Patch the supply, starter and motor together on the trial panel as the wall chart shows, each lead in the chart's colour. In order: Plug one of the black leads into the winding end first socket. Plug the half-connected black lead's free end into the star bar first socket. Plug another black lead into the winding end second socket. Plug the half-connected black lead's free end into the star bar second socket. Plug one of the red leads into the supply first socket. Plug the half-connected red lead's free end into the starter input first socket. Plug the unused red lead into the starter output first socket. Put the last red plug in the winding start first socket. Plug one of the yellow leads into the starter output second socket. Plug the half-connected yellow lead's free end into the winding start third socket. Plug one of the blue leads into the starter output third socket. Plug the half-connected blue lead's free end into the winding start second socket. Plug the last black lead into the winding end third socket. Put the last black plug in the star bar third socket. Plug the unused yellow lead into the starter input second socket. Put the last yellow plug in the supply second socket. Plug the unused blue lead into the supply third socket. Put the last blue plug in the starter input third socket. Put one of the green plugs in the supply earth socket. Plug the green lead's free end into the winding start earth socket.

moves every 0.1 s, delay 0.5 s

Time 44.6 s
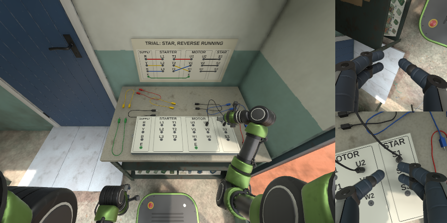C553 R581658354514590541598494482022t500480646i512519647m488519647e565656262 L446714272493590543516544411024t500521646i512480646m488480647e444634180 E500553

R483541421489484486500 L489473542504537516500
R493541420489482486500 L483466545508540519500
R501540419489481487500 L479458544512539522500
R508540419489478487500 L479449543516537524500
R513541420489476487500 L483442545518535524500
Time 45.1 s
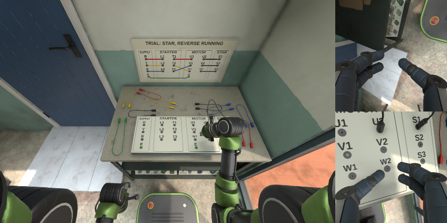C553 R560666333531589533595470493022t500480646i512519647m488519646e557658245 L446712275495590544505544410024t500521646i512480646m488480647e444635182 E500553

R517546426489470486500 L491441552517532522500
R518551436490465487500 L498444559515529519500
R513554457491460489500 L505455569511526516500
R507554477492457492500 L509466576508523512500
R498548490491455495500 L510477581504520509500
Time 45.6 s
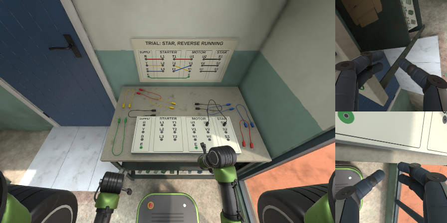C553 R559682302540587529586454521022t500480646i512519647m488519646e560653212 L439697292498582557450548428024t500521646i512480646m488480647e441639188 E500553

R492541493490455498500 L509485584501517506500
R488532484490458501500 L507489586498516504500
R486525474491463504500 L504491586496515502500
R486518468494471506500 L500491586494516500500
R487513469498480508500 L495490586493516499500
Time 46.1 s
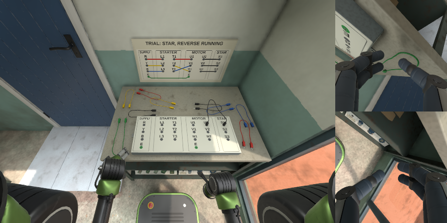C552 R564701284537585538558447562022t500480646i512519647m488519646e564640189 L439678317505572569419543461024t500521646i512480646m488480647e441647199 E500553

R490507478500488506500 L490488586492518497500
L485486585492521496500
L480486584491526495500
L477489580492532494500
L480497568494538493500
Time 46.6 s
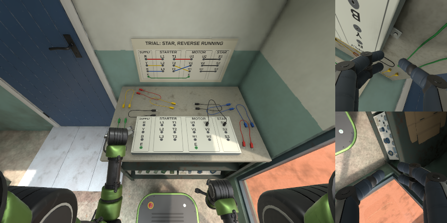C553 R559712276514590542520456587022t500480646i512519647m488519646e563637185 L442675349516575564410539478024t500521646i512480646m488480647e446658233 E500553

L485507553499543493500
L495515536505545494500
L503520524511545497500
L507517518516540500500
L508511516519533502500
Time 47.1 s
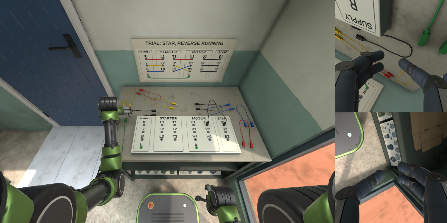C553 R557714272507590543515456589022t500480646i512519647m488519646e561633180 L436671381539580546410543503024t500521646i512480646m488480647e443654273 E500553

L505505514518525503500
L504502512515518503500
L502500507511511502500
hold
hold
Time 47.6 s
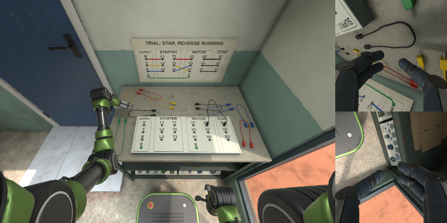C553 R557714272507590543515456589022t500480646i512519647m488519646e561633180 L436676394563575521429544554024t500521646i512480646m488480647e435645291 E500553

hold
L501499499500500500500
hold
hold
hold
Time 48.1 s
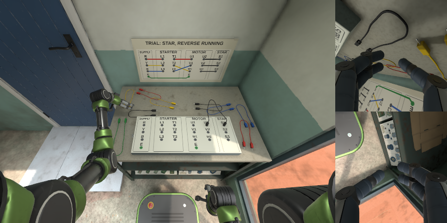C553 R557714272507590543515456589022t500480646i512519647m488519646e561633180 L437677398565573520441532574024t500521646i512480646m488480647e434644291 E500553

R501500499
R502501499 L500499498
hold
L500499498
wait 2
B498503496
B494510483
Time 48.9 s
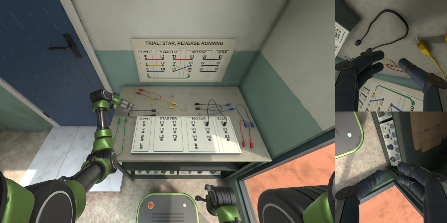C553 R557714272507590543515456589022t500480646i512519647m488519646e561633180 L437677398565573520441532574024t500521646i512480646m488480647e434645291 E500553

B488521464
R498499498500500500500 B483530447
B479537437
L498499498 B478539435
B480536438
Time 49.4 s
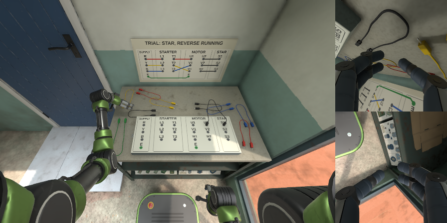C553 R557714271507590543515456589022t500480646i512519647m488519646e560633180 L437677397565573520441532574024t500521646i512480646m488480647e433645291 E500553

B484529449
B489520465
B495509484
hold
hold
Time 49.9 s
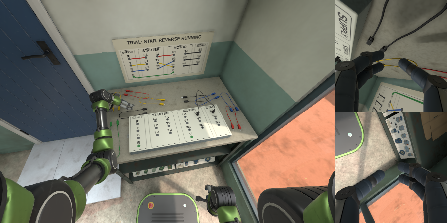C552 R557714272507590543515456589022t500480646i512519647m488519646e563633183 L437677398565573520441532574024t500521646i512480646m488480647e434645291 E500553

hold
hold
hold
hold
hold
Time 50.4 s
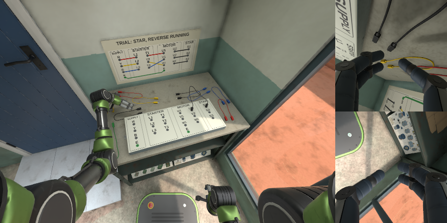C553 R557714272507590543516456589022t500480646i512519647m488519646e560633180 L438677398565573520441532574024t500521646i512480646m488480647e434645291 E500553

hold
hold
hold
hold
hold
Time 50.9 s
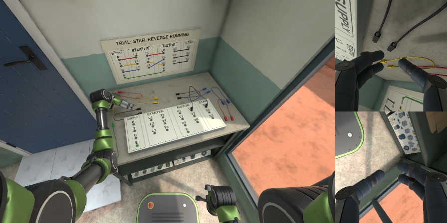C553 R557714272507590543515456589022t500480646i512519647m488519646e560633180 L437677398565573520441532574024t500521646i512480646m488480647e434645291 E500553

L507506501
L514512504501501501500
L521518506502501501500
L522520506
L519521505502500501500
L515520504501500501500
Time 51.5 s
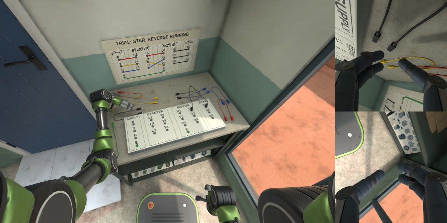C553 R557714272507590543516457589022t500480646i512519647m488519646e560633180 L437677398565573520441532574024t500521646i512480646m488480647e434645291 E500553

L510517502
L506513501
L504508500
L502504500
hold
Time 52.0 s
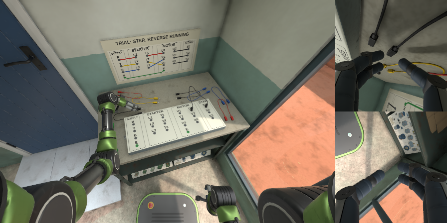C553 R557714272507590543516457589022t500480646i512519647m488519646e560633180 L444684400564574521441530575024t500521646i512480646m488480647e436645291 E500553

Lt500496500i500504500m500504500
Lm500505500
L501503498t500496500i500504500m500505500
Lt500496500i500505500m500505500
Lt500496501m500505500
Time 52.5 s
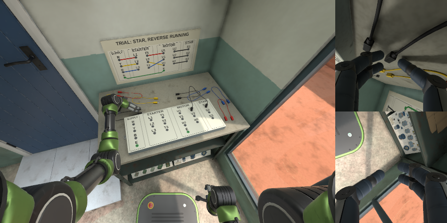C553 R557714272507590543516456589022t500480646i512519647m488519646e560633180 L446688401564574522441529575023t500520645i512480646m488480647e437645291 E500553

L500501498i500504500m500505500
Lt500497501i500505500m500505500
Lt500501500i500501500m500505500
Li500500499m500505500
Lm500505500
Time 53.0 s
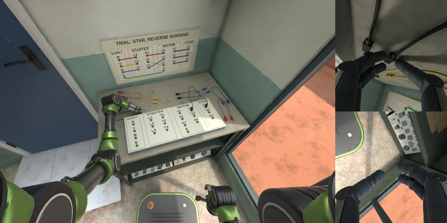C553 R557714272507590543516457589022t500480646i512519647m488519646e560633180 L446688401564574522441529575012t500514645i512485646m488486647e437645291 E500553

Lt500488495i500511496m500508496
Lt500476488i500520492m500517491
Lt500467479i500527487m500524485
L500501499t500470481i500528486m500519489
Lt500475484i500530484
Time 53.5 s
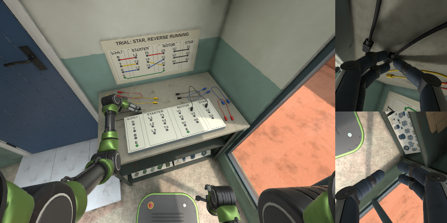C553 R557714272507590543516457589022t500480646i512519647m488519646e560633180 L446688401564574522441529575006t500512645i512486647m488492647e437645291 E500553

Li500531483
L501501499t500477486
hold
hold
hold
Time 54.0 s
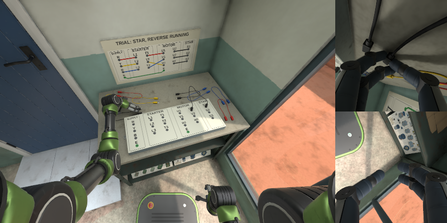C553 R557714272507590543516457589022t500480646i512519647m488519646e560633180 L446688401564574521441529575000t500505642i512486647m488502642e437645291 E500553

L501489499500502503500
L501476499501504507500
L502456499502507511500t500479488i500530484m500511493
L503441500503509513500t500485492i500526487m500507496
L504428500504509515500t500490496i500522490m500503499
L505419500504509516500t500492497i500520490m500502499
L505414500505508515500t500488495i500523489m500505498
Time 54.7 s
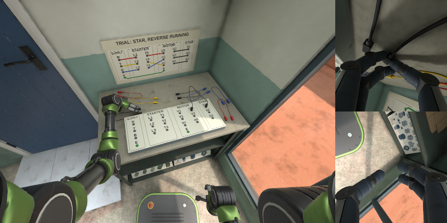C553 R557714272507590543516457589022t500480646i512519647m488519646e560633180 L446688401564574521441529575000t500506642i512486647m488502642e437645291 E500553

L506412500506508515500t500484492i500525488m500508496
L506411499507507514500t500480489i500526486m500510494
L506411498507507514500t500477487i500529485m500512493
L506411497507506514500t500475484i500531482m500513491
L507411497508505514500t500476485
